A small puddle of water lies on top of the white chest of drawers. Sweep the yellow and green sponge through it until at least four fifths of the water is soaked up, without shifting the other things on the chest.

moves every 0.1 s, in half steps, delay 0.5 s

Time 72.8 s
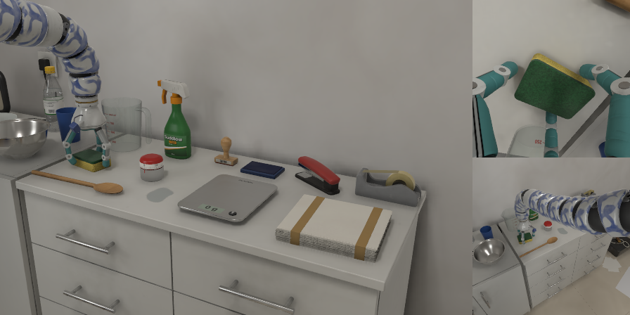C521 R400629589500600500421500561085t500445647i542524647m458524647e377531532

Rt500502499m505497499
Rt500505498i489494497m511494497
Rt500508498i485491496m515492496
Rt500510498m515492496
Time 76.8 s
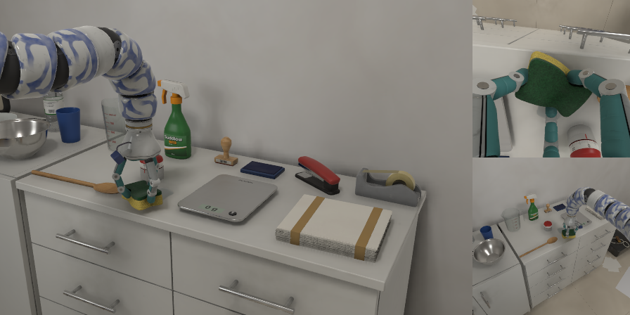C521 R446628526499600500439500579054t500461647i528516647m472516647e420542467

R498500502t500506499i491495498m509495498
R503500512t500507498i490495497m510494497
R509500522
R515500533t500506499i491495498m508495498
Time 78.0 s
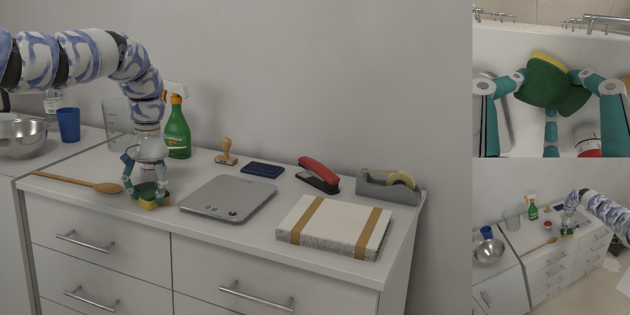C521 R450630533499600500440499580053t500461647i528515647m472516647e418543476

R514498535t500508498i490496497m508495497
R507498524t500511498i486493496m513493496
Ri485493495
R500500504i487493496
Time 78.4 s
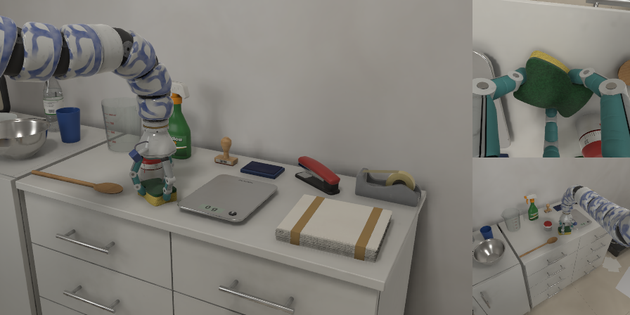C521 R454630539499600500440500580056t500460647i530516647m471517647e416540486

Rt500507498i491496497m508496497
Rt500505499i493497498m506497498
R498498500t500503500i495498499m504498499
R498488500500500500500t500502500i496499500m503498500
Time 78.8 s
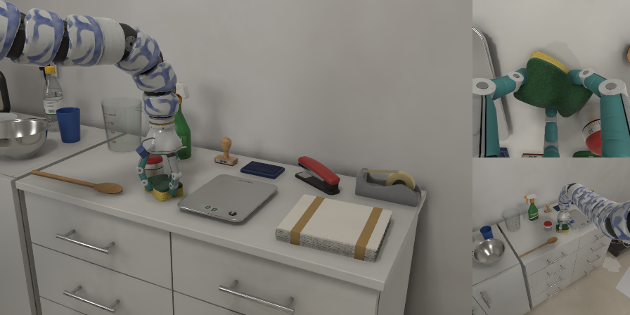C521 R456630544500600500440500580052t500462646i528515647m473515646e414536498

R498470500500498500500t500502500m502499500
R496440502500496500500i496498499
R492408502500494500500i495498499
R477392513500492500500t500503499
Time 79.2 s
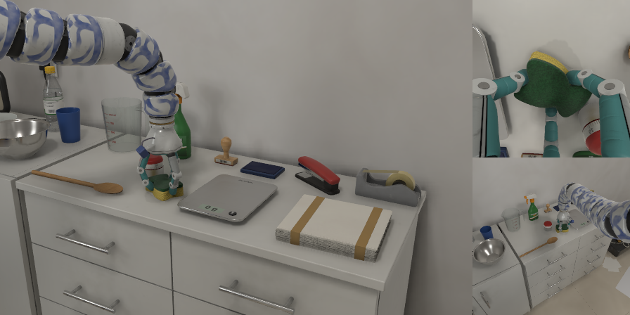C521 R456630545500600500440500580050t500463646i527515646m474515646e414536499

R457392530500490500500i495498498e505456488
R428414551500490502500m504498498e485462517
R407442568500488502500m505497498
R392470577500490502500t500507499i491495498m509495498
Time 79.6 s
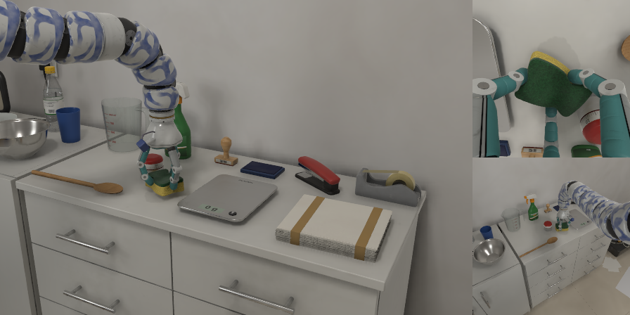C521 R456625545500600500439500580056t500461647i530517648m471517648e415535497

R388486583500490500500t500510498i487492496m513492496
R386494587500490500500t500512497i484491495m516491495
R384496587500488500500t500510498i487493496m513493496
R384496587500488502500t500506498i491496497m508496497e419494576
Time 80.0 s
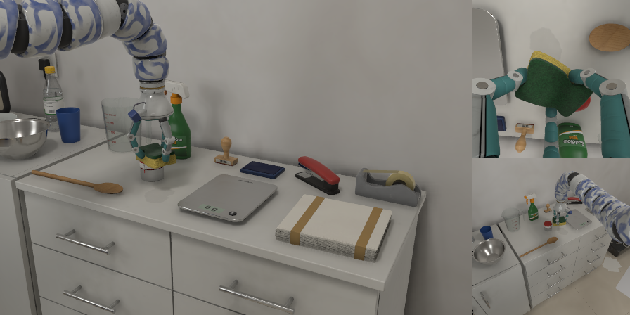C521 R450609550501600500435500576058t500460647i530517647m470517647e416529493

R384496587500488500500t500504499i494497498m506497498e412490582
R386500585500490500500t500503500i495498499m505498499e408488582
R386512583500490500500t500502500i496498499m504498499e402488586
R397534575500490500500i496498499m504498499
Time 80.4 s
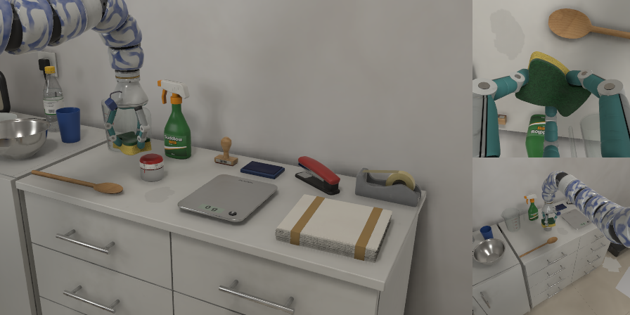C521 R433607564501600500431500573049t500464646i526515647m474515647e407528502

R417562564502490500500i496498499m504498499
R436588541500490500500t500503500i496498499
R463594524502492498500
R482590507500492498500m505497499
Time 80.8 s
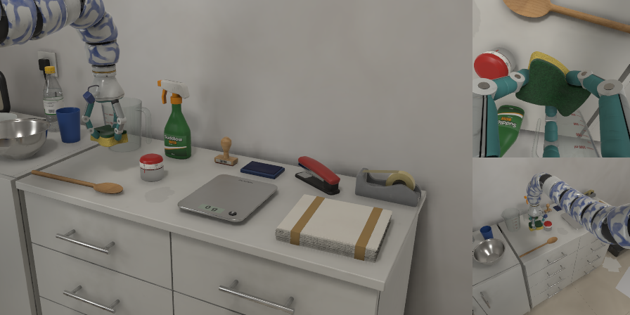C521 R415607578500600500427500568051t500462647i527515647m473516647e394527514

R492570502
R496548500502494498500t500504499i495497499
R498528496
hold
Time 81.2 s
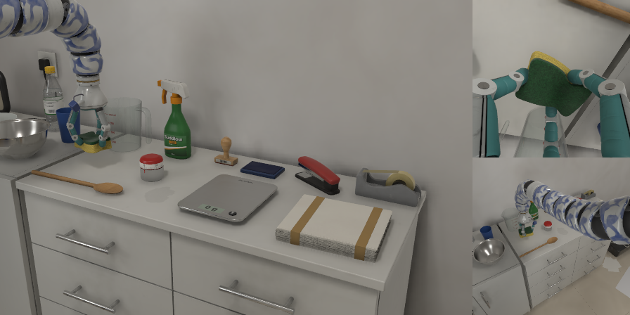C521 R402617588499600499423500564055t500461647i529517648m471517648e380527527

hold
Rt500504499
hold
Rm505498498
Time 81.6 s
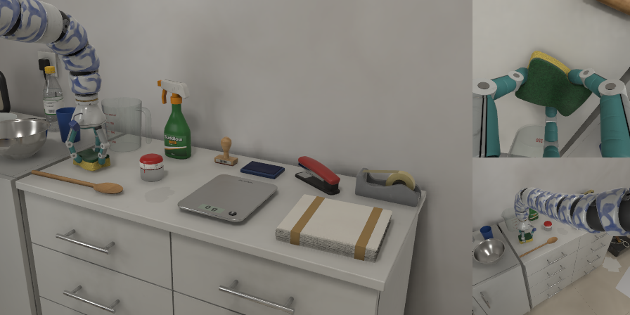C521 R400629588500600499421500561057t500460647i530517648m470517648e377528534

Rt500498500i501501500m498501500
R498496498t500486501i515509501m485509501
R498482498500502500500t500477500i524515499m475514499e498492500
R498462498t500478499i524515498m476514498
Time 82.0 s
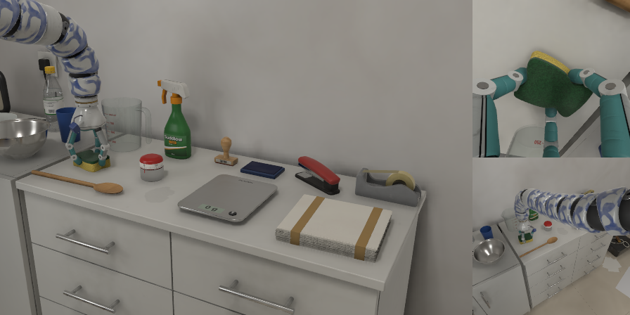C521 R400630589500600500421500561057t500460647i530517648m470517648e376529534

R498432498i516510497
R496408498t500495499i507504498m493504498
R498392494
R498384500e521464479
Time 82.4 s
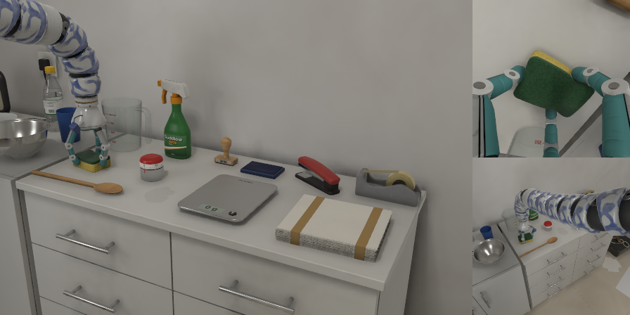C521 R400629589500600500421500561075t500451648i538521649m462522649e376529534

R498402500
R496424498
R496450498
hold
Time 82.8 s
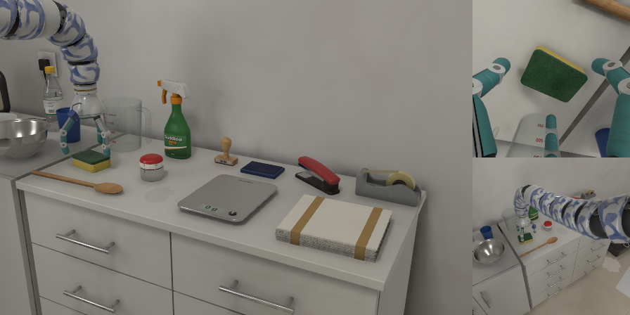C521 R401619589500600501421500562117t500434647i557533646m443533646e377528530

hold
hold
hold
R498498500
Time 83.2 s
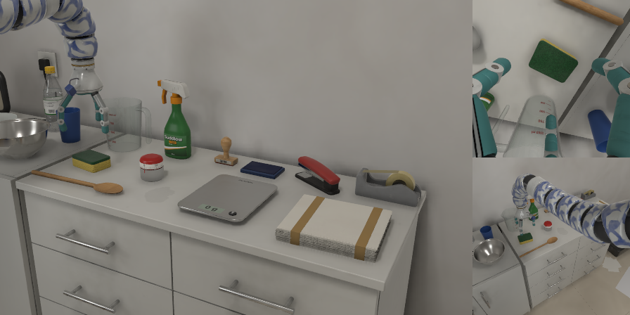C521 R401604589500600501421500561116t500434647i557533646m443533646e380524526

hold
hold
hold
hold
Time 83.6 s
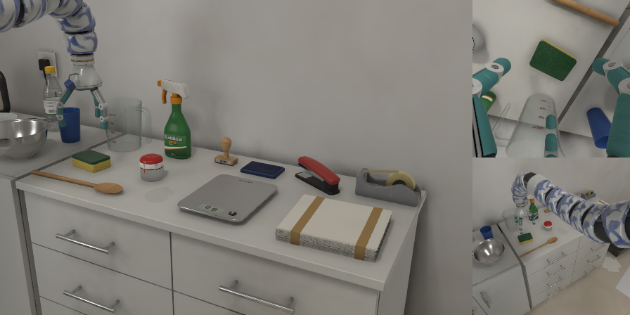C521 R400602588500600500421500561116t500434647i557533646m443533646e381523525

hold
hold
hold
hold
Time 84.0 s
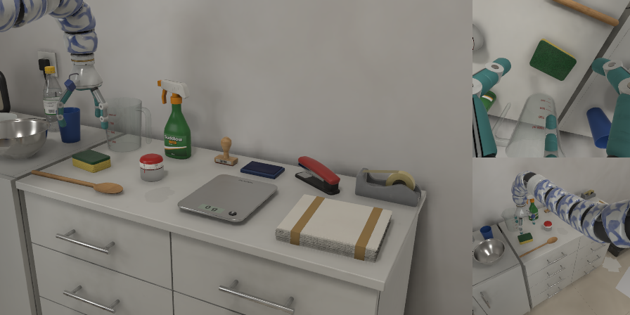C521 R400602589500600500421500561116t500434647i557533646m443533646e381522525

hold
hold
hold
hold
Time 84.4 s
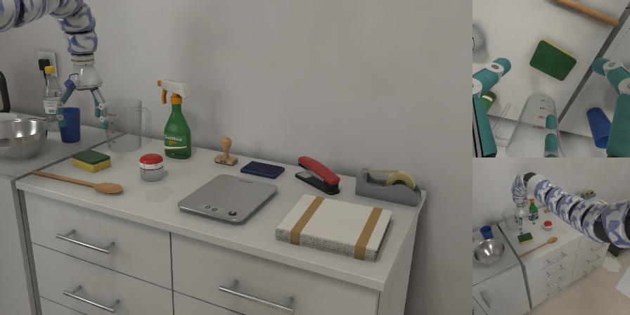C521 R400602589500600500421500561116t500434647i557533646m443533646e381522525

hold
hold
hold
hold
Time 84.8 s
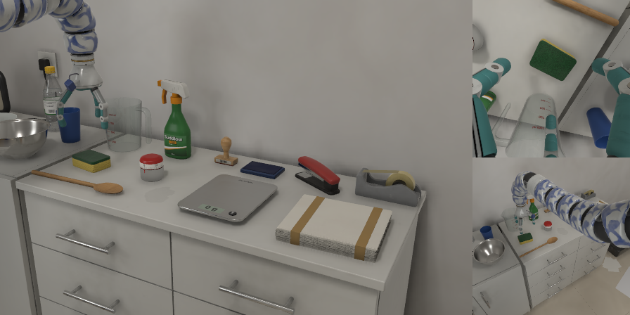C521 R400602589500600500421500561116t500434647i557533646m443533646e381522525

done
